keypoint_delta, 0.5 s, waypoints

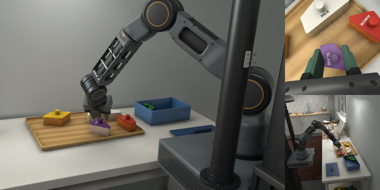R -134 412 1141, 6 73 68, 100 0 -8, 40. Base. Camera 493, 2 28 96, 100 -7 0

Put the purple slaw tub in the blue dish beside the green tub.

R500512501512499499490499500 B500500500
